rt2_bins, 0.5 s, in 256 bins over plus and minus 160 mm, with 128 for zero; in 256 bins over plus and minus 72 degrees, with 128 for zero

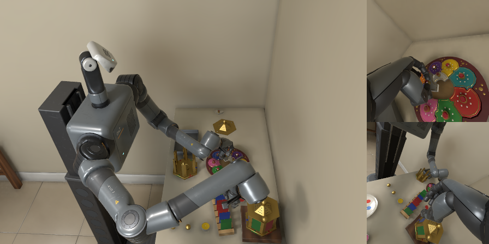R 561 -190 1086, 0 0 -100, -50 87 0, 21, tips 17 28 124, 25 66 125, 6 65 124, -13 40 66. L 500 237 834, 0 0 -100, -42 -91 0, 0, tips 16 -35 107, 25 -57 109, 6 -45 63, -13 -42 57. Base. Camera 590 -847 2050, -19 72 -67, 98 20 -6

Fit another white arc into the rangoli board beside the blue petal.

0 128 128 128 128 128 128 198 128 128 128 128 128 128 128 128 128 128 128 128 117 131 113 128 128 129 255 128 128 128 128 128 128 128 128 128 128 128 128 128 128 128
